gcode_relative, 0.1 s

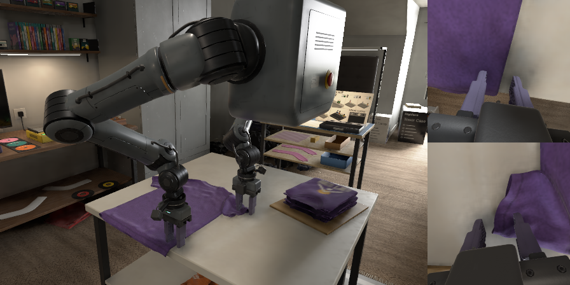R 184 -155 19, 0 -1 -100, 100 0 0, 44. L 254 148 19, 0 0 -100, -100 0 0, 36. Base. Camera -319 726 577, 57 -77 -29, -80 -60 1

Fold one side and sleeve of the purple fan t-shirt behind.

T2 G91 G1 X-0.2 Y0.3 Z-1.4
